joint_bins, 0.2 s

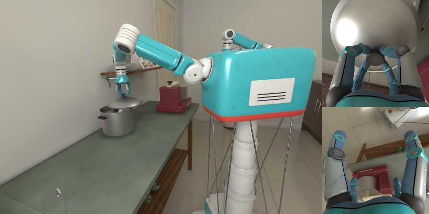R joints 92 36 -48 96 100 -115 -8, 409 -89 384, 0 0 -100, 0 100 0, 126, tips 0 -73 123, 72 0 123, 0 72 123, -72 0 123. L joints 14 120 -35 93 -59 71 26, 309 634 258, 0 -1 -100, 79 61 0, 28, tips 0 20 121, 20 0 122, 0 -22 122, -22 0 122. Torso joints 486. Base. Camera -699 521 467, 95 -11 -29, -13 -99 -5

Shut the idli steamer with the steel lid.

128 128 128 128 128 128 128 255 128 128 128 128 128 128 128 128 128 128 128 128 139 81 155 82 83 169 119 28 128 128 128 128 128 128 128 128 128 128 128 128 128 128 128 128
